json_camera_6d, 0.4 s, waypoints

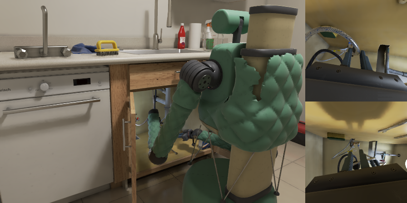R 227 293 1917, -63 17 76, -63 46 -62, 20. L 16 227 1960, 4 60 80, -98 19 -9, 25. Base. Camera 906, 1 -96 -28
{"right": {"position": [0.227, 0.293, 1.917], "rotation": [0.452, 0.874, 0.179, -0.635, 0.456, -0.624], "gripper": 0.020}, "left": {"position": [0.016, 0.227, 1.960], "rotation": [0.205, 0.781, -0.590, -0.978, 0.188, -0.092], "gripper": 0.025}, "base": [0.000, 0.000, 0.000]}

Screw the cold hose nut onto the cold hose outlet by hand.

{"right": {"position": [0.227, 0.293, 1.917], "rotation": [0.453, 0.874, 0.178, -0.635, 0.456, -0.623], "gripper": 0.020}, "left": {"position": [0.010, 0.217, 1.929], "rotation": [0.200, 0.791, -0.578, -0.979, 0.181, -0.091], "gripper": 0.024}, "base": [0.000, 0.000, -0.001]}
